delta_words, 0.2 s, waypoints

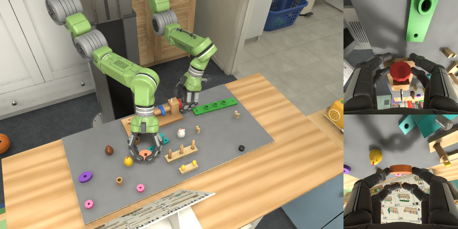R -75 781 499, -1 86 -51, 100 0 -3, 42, tips 18 -28 146, 18 30 147, -18 10 142, -18 -10 142. L 63 817 783, -27 95 -19, 40 -7 -91, 36, tips 18 26 147, 18 -26 146, -18 -30 147, -18 30 147. Base. Camera 869, 2 75 66, 100 -2 0

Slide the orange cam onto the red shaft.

R left 21 down 2 away 22 tipaway 11 cw 11 tipright 1 close 15t500507498i500488498m500509503r500491503 L right 0 open 1t500500500i500500500m500540483r500460483 B500500500
